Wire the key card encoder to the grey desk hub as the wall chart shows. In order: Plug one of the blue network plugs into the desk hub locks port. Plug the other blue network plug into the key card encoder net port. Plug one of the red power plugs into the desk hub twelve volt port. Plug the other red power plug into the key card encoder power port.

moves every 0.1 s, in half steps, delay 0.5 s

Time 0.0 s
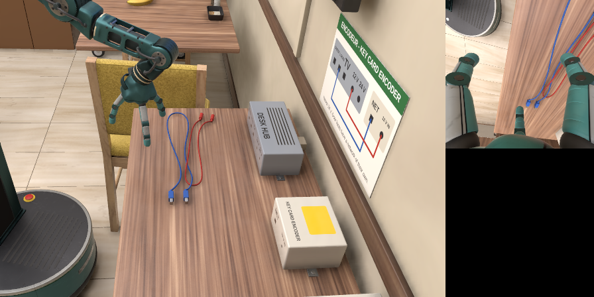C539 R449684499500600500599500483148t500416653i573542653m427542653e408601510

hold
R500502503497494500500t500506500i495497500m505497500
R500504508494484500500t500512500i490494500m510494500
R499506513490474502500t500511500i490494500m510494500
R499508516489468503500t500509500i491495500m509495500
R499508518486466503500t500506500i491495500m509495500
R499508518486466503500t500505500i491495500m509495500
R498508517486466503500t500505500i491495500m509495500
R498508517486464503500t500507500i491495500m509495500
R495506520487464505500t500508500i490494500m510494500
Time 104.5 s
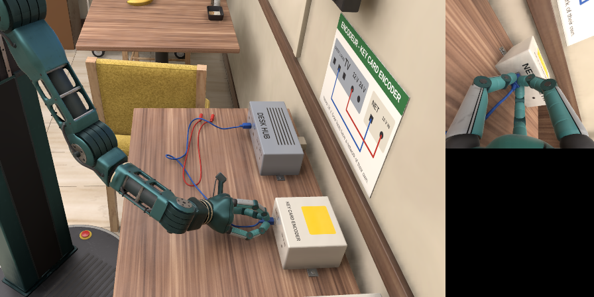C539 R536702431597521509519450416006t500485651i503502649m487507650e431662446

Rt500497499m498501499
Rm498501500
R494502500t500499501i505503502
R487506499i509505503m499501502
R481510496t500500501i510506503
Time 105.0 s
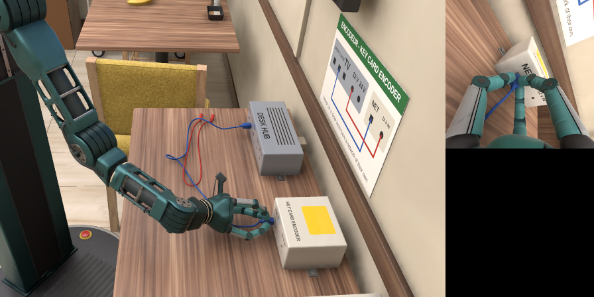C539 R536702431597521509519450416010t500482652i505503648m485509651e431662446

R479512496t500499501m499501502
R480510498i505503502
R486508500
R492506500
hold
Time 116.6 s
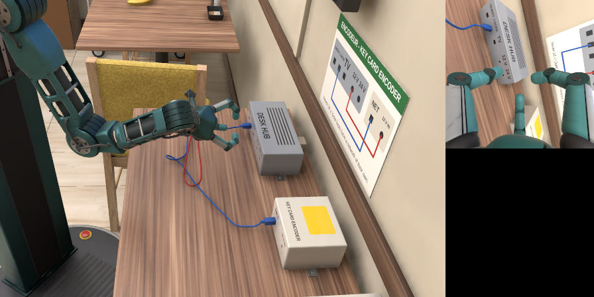C539 R515674490578541548563448443047t500461646i524514637m476514637e423670464

R497504582492484506500t500505500
R494508582490484507500t500503499i498499499m502499499
R493512581490482507500t500506497i493496496m507496496
R494516579490482507500t500501499i499499499m501499499
R491522580488482507500t500504498i495497497m505497497
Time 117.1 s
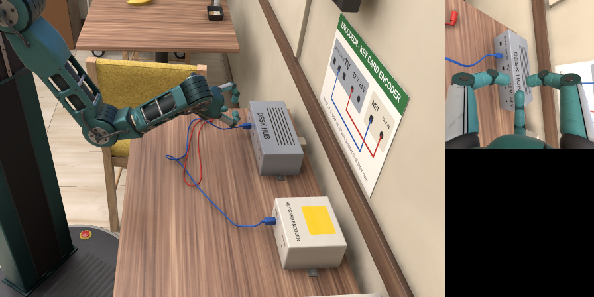C539 R516673512567548557574449456027t500475637i517510636m482510636e431667471

R487528575486482509500t500499502i504502503m496502503
R484534573486482509500
R482542566485480510500
R479548554483480512500
R479556540482482513500
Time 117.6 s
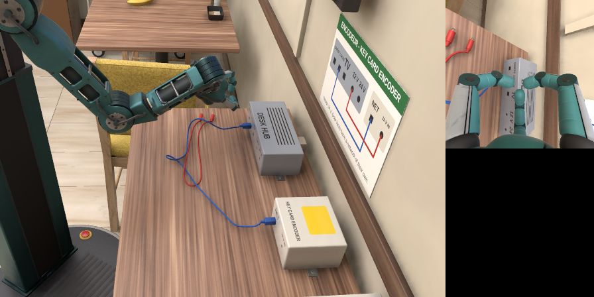C539 R514677534554558561583451473017t500481635i514508634m486508634e438662481

R477562525484482515500
R475564509484482518500
R473564494484484518500
R477556487486488515500
R483540486490492510500
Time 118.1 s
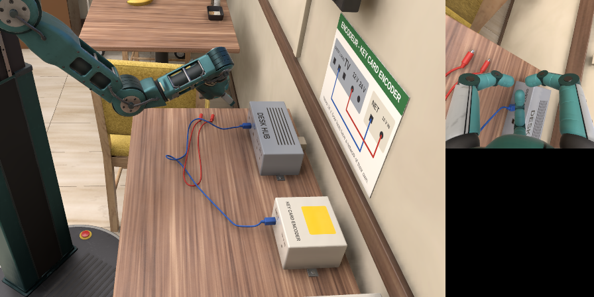C539 R509688551537571560590457495022t500480636i517510637m483510637e443656492

R490524490495496506500
R496512493497498503500
hold
hold
R500500500
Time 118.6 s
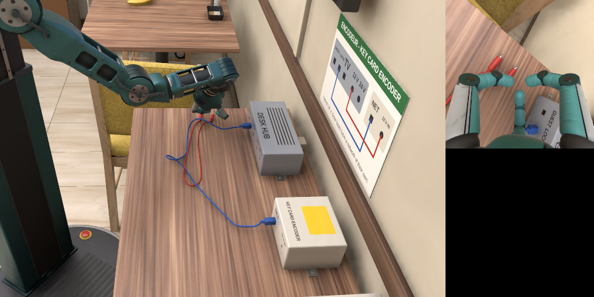C539 R502705552518582554595470513022t500480636i517510637m483510637e447651496

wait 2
R500512503496496502500
R500524506492492503500
R500526506
R499522501497498500500
R499518499
R499516499
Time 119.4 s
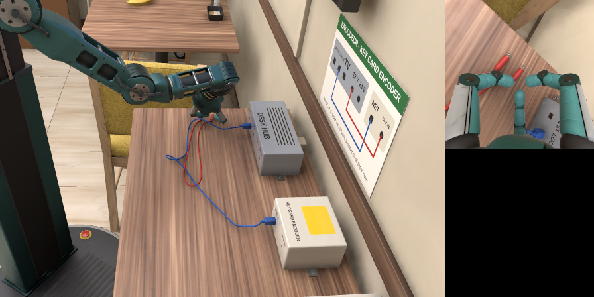C539 R501707551516584553595472515022t500480636i517510637m483510637e448650497

hold
Rt500502502i497498500m503498500
Rt500504502i495497500m505497500
hold
Rt500505500i495497500m504498500
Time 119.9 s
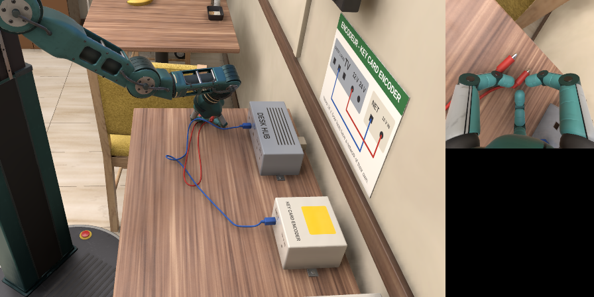C539 R501712551513586550595474520022t500481636i517510637m483510637e451646499

Rt500504500i500500499m504497500
Rt500505500m500500499
Rt500505500
Rt500501498i498499499m502499498
Rt500502497i495497498m506497498
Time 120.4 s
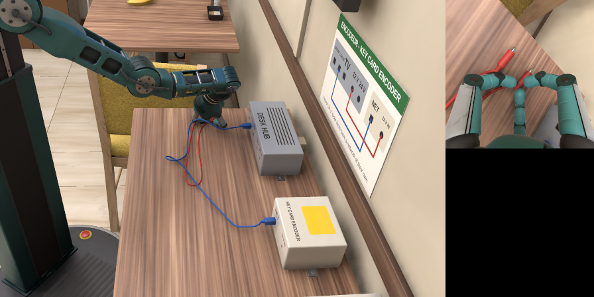C539 R501714551513586550595474520013t500486637i514508637m487508637e451646499

Rt500502497
Rm506497497
Ri497498499
hold
R499500501
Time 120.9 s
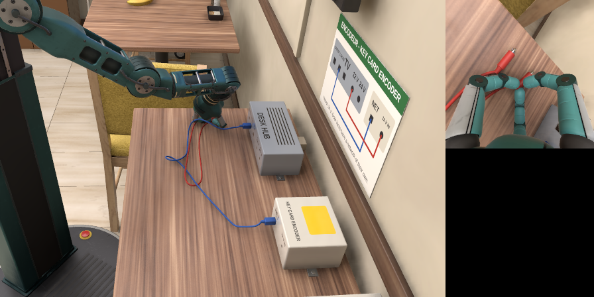C539 R501714551514586550594474520009t500490637i513508636m488507636e451646499

R499492501t500503498
R500484500
R499476499t500502499i500500501m504498498
R499474499
R500476500
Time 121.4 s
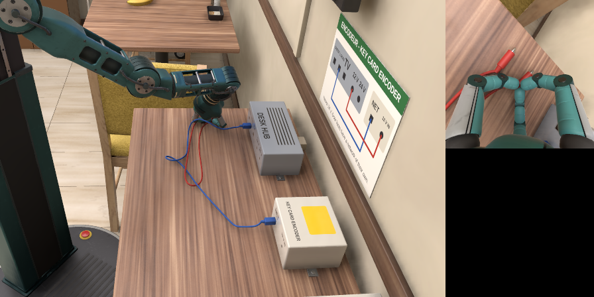C539 R501714551514586550594474519006t500490636i509505634m489506637e451646499

R500484500t500503498
R501490501
hold
R500498500
hold
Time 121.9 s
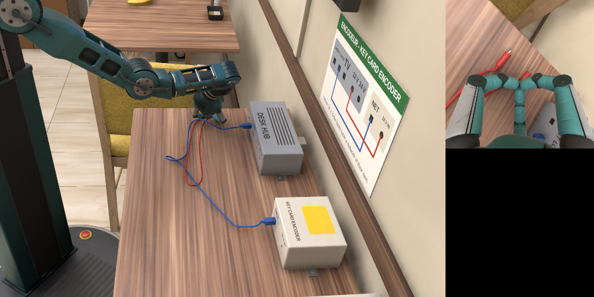C539 R501709551513586550595474519005t500489637i509505634m489506637e450647499

hold
R513480504503510497500t500504497i499499499m505497496
R527460503507520493500t500507496i495497497m509495494
R535448497508528491500t500510493i491495494m513492490
R538442489510532490500
R536442479510534490500t500507496i497499499m509495494
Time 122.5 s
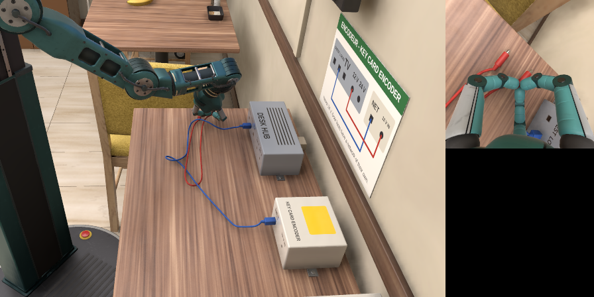C539 R501707551513586550595474519005t500490637i509505634m489506637e450647499

R533446468508536491500t500508495i496498498m511494492
R528452455508536494500t500510493i494497496m513493490
R525456444508534494500i493496495m514492489
R519464433510534495500t500511492i492496494m515491488
R515470426508536497500i493496495m514492489
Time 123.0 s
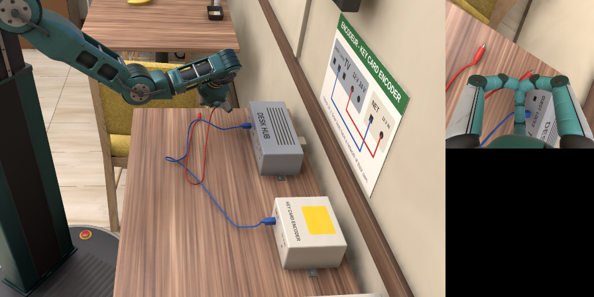C539 R509695550530581550594467497002t500490637i506503633m490506637e448650496

R509478418507536498500
R503484412506536500500
R498496405506536503500
R494506404504536504500
R493524408502536507500
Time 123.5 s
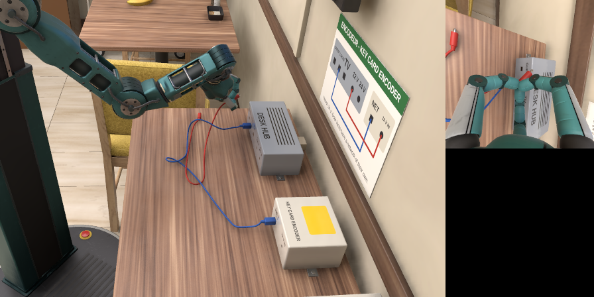C539 R516683536549576543586464464001t500490637i505503633m490506638e444656488

R493542422497536509500
R500566448496536510500
R506582476496534510500
R518582501496528507500t500512492i492496494m515491488
R527568515496520504500t500513491i491495492m516491486
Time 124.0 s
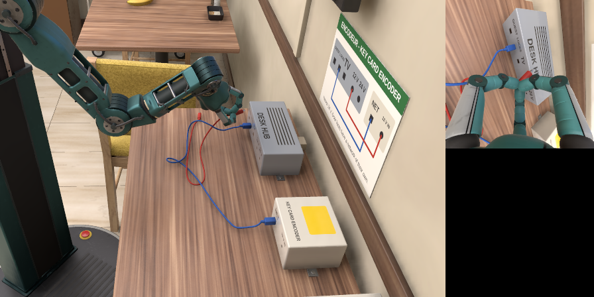C539 R516682511560575528570468436001t500490637i505503633m490506638e437663478

R529544516497512503500t500514490i489494491m518490484
R526520508t500515489i489493490m519489483
R519506504
R510502501t500512492i493496494m515491488
hold
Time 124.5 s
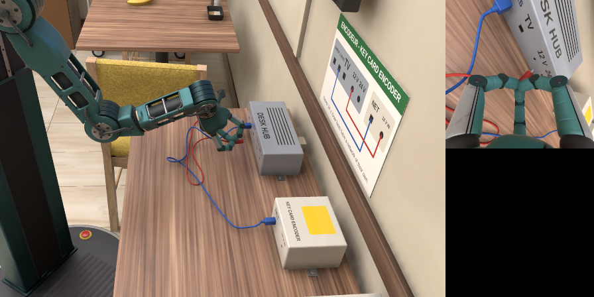C539 R518700502559580508551471419001t500490637i505503633m490506638e430667476

hold
hold
hold
hold
R503500500497502500500
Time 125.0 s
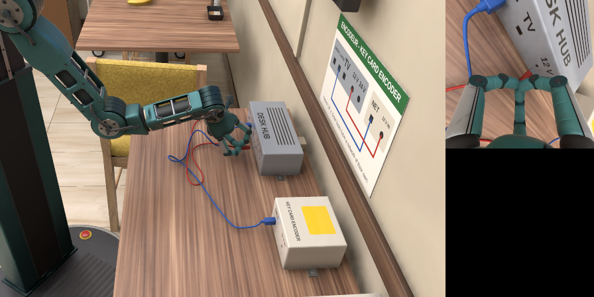C539 R523705504558581506549471418001t500490638i505503634m490506638e434665478

R504500501494504500500
R507500504492504500500
R509500503492506500500
R509500503490506502500
R509502503492506500500
R507500501494504500500
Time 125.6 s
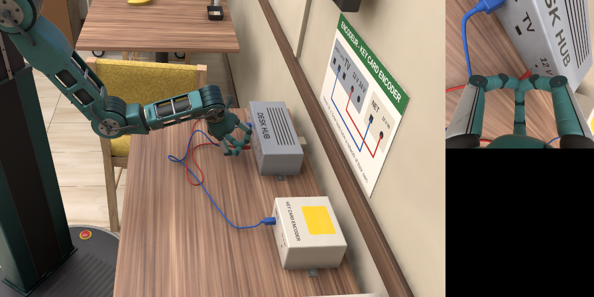C539 R524705504559581504548469418001t500490638i505503634m490506638e434665478

R507500501
R506500500
R506500500
R506500500
R507500501t500513491i492495493m516491487
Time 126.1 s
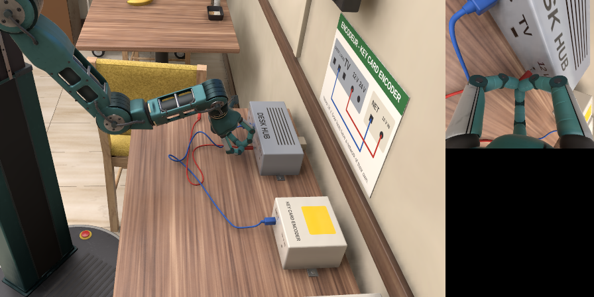C539 R526705504558581495544463418001t500490638i505503634m490506638e436663480

R507500501t500514490i490494492m517490485
Rt500515489i489494490m519489483
Rt500516488i488493489m519489482
hold
hold
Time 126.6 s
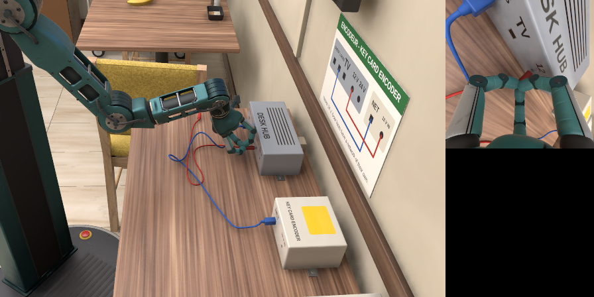C539 R527705504558581494544463418001t500490638i505503634m490506638e438662481

R508498500501500493500
R511496500501500484500
R511496500502500480500
R513494501504500479500
R514494500504500479500
R517492499501500479500
R518494501501500479500
R521494501502500480500
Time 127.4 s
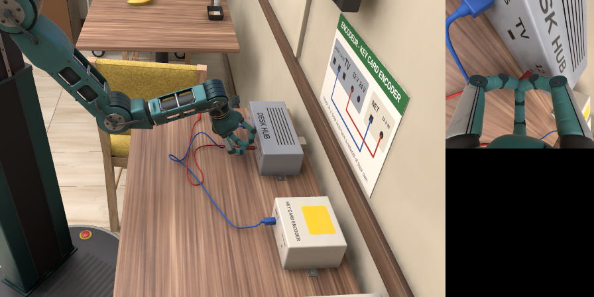C539 R527705504561579495542462418001t500490638i505503634m490506638e436664481

R523494499
R525492499
hold
R518496501
hold
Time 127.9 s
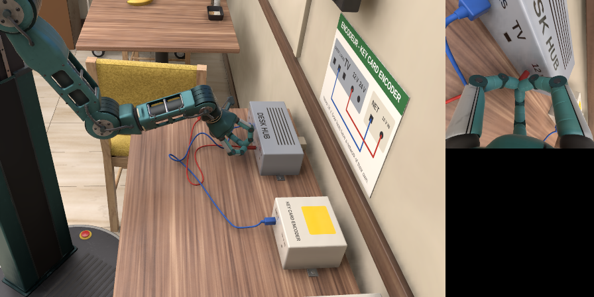C539 R528704504573568496536457417001t500490638i504503634m490506638e429668480

hold
R508496500
R500500500t500516488
R497502500t500510491i494497493m514492487
Rt500499496i504503499m502499494
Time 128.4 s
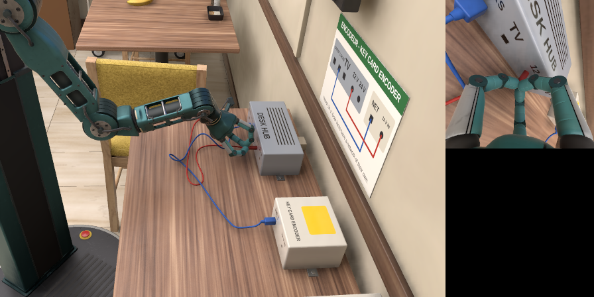C539 R529704504576565496534456417001t500490638i504502634m490506638e428668479

R494498500t500491499i512507502m494504498
R490498499t500490500i512507503m492504499
R486490500t500491500m492505500
R487480502t500494500m496502500
R487472505t500498500
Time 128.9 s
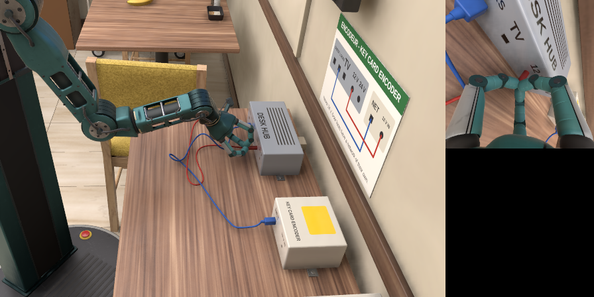C539 R529705504576564496534455417001t500490638i504503634m490506638e427669479

R485466505t500501500m501500500
R480460503t500502500
R473458502t500502500
R463456501
R459458500
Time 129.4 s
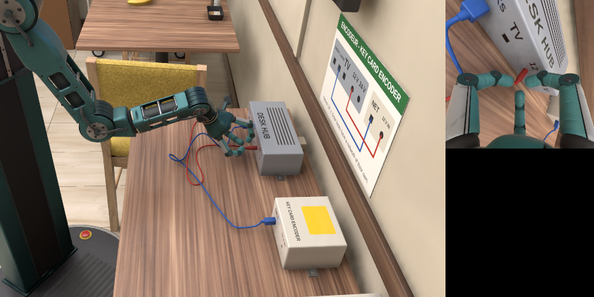C539 R527702504577564496533455417024t500479636i517510636m482510636e425669479

R463470496
R472482495
R483490498
R492494500
hold
